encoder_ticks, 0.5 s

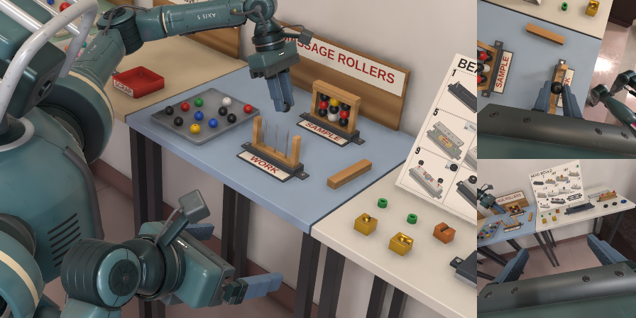R joints 50 58 -6 141 -91 76 23, 374 -157 274, 62 66 -42, 73 -68 0, 110. L joints -43 96 58 89 -73 86 -32, 444 483 144, 30 -24 -92, -62 -79 0, 22. Torso joints 277. Base. Camera 385 -776 820, -2 84 -55, 100 5 4
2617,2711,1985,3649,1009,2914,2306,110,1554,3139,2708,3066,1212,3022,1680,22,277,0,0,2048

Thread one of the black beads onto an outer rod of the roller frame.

2616,2710,1985,3649,1009,2914,2305,110,1531,3166,2690,3068,1239,2976,1666,0,277,0,0,2048
